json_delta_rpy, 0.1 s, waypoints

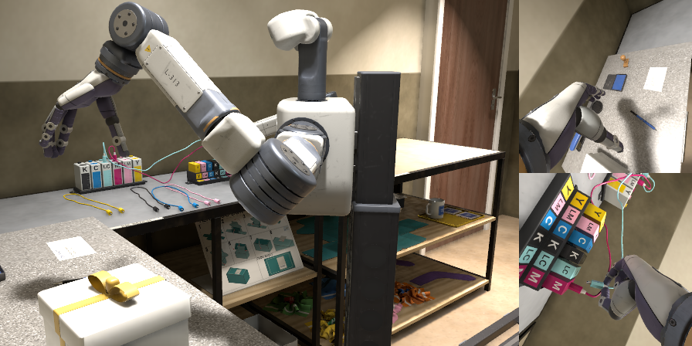R 433 -670 142, 16 -96 -23, 99 16 0, 0, tips 17 36 106, 19 53 108, 7 45 63, -10 43 57, -22 41 52. L 420 460 315, 0 0 -100, -100 0 0, 96, tips 15 12 123, 21 -106 124, 4 -106 125, -13 -107 122, -28 -104 102. Base. Camera 38 1239 458, 11 -97 -22, -99 -12 0

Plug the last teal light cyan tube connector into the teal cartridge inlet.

{"right": {"position": {"x": -0.2, "y": -0.2, "z": -4.6}, "rotation": {"roll": -2.3, "pitch": -0.3, "yaw": -0.5}, "thumb": {"thumb_x": 1.7, "thumb_y": 5.2, "thumb_z": -2.4}, "index": {"index_x": 1.2, "index_y": -5.1, "index_z": -2.7}, "middle": {"middle_x": 0.0, "middle_y": 0.0, "middle_z": -0.6}, "ring": {"ring_x": -0.1, "ring_y": 0.1, "ring_z": -0.1}, "little": {"little_x": 0.0, "little_y": 0.4, "little_z": -0.4}}, "left": {"position": {"x": 0.6, "y": 0.5, "z": -0.5}}, "base": {"forward": -0.2, "left": -0.2, "turn_left": 0.0}}
